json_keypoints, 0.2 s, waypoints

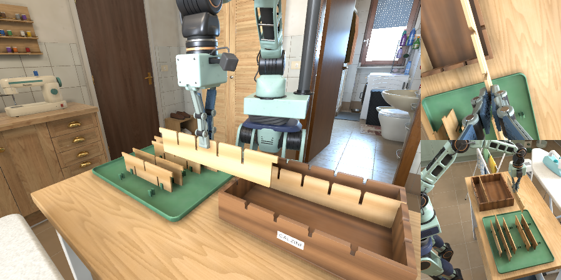R 637 -17 194, 0 0 -100, 98 -19 0, 4. Base. Camera 1035 201 364, -83 -43 -36, -45 89 -4
{"arm": {"points": [636.9, -17.4, 314.3, 625.3, -14.7, 194.3, 648.7, -19.3, 194.3]}, "base": [0.0, 0.0, 0.000]}

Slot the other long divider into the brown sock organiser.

{"arm": {"points": [633.1, 83.7, 314.1, 623.3, 85.8, 194.1, 643.6, 81.6, 194.1]}, "base": [-0.4, 0.4, 0.000]}
